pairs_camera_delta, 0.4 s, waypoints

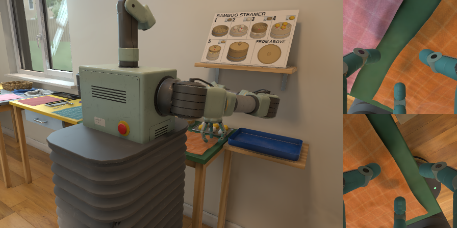R 204 122 1168, 2 97 25, -4 25 -97, 57, tips 0 -37 147, 32 18 146, -32 18 146. L -1 80 1296, -8 95 30, 89 -7 46, 57, tips 0 37 146, 32 -18 147, -32 -18 147. Base. Camera 484, 3 -96 -28

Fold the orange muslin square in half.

R: position x=+0 y=+30 z=+8 rotation rx=+0.1 ry=+0.6 rz=-0.4 grip=+1 thumb thumb_x=+0 thumb_y=-1 thumb_z=+0 index index_x=+0 index_y=+0 index_z=+0 middle middle_x=+0 middle_y=+1 middle_z=+0 | L: position x=-2 y=+30 z=+6 rotation rx=+0.4 ry=-0.4 rz=+0.0 grip=+1 thumb thumb_x=+0 thumb_y=+0 thumb_z=+0 index index_x=+0 index_y=+0 index_z=+0 middle middle_x=+0 middle_y=+0 middle_z=+0 | base forward=+0 left=+0 turn_left=+0.0
